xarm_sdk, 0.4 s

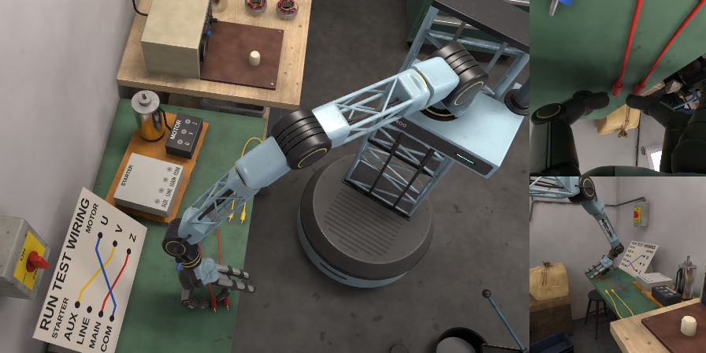R 832 -267 25, 19 52 -83, -81 57 17, 23, tips 0 -24 158, 30 125 156, 0 22 160, -30 125 157. Base. Camera 1131 -17 1690, -40 -19 -90, -53 84 6
arm.set_servo_cartesian([831.8, -266.9, 24.8, 168.7, 31.9, -131.1])
arm.set_gripper_position(129)
arm.move_thumb(0.0, -24.4, 158.3)
arm.move_index(30.3, 124.8, 156.5)
arm.move_middle(0.0, 22.1, 160.2)
arm.move_ring(-30.3, 124.5, 157.1)
base.move(0.0, 0.0, 0.0)

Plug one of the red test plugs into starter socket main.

arm.set_servo_cartesian([831.2, -266.8, 13.6, 168.6, 31.9, -131.2])
arm.set_gripper_position(130)
arm.move_thumb(0.0, -23.9, 158.3)
arm.move_index(30.3, 124.3, 156.5)
arm.move_ring(-30.3, 124.8, 157.3)
base.move(0.2, 0.0, 0.0)
